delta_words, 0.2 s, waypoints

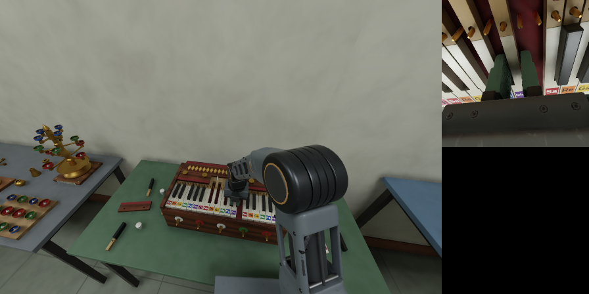R 63 626 415, 0 100 0, 99 0 -17, 17. Base. Camera 792, 0 62 79, 100 0 0

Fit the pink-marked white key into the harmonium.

R right 2 up 20 tipaway 0 open 9 B500500500
